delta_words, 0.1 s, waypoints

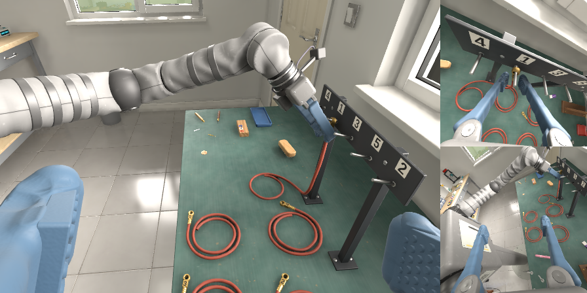R 15 80 49, -23 53 82, 95 28 9, 124. L 247 325 498, 65 76 -9, 17 -25 -95, 23. Camera 1373, -1 59 81, 100 1 0

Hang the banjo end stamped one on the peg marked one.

L right 0 tipaway 0
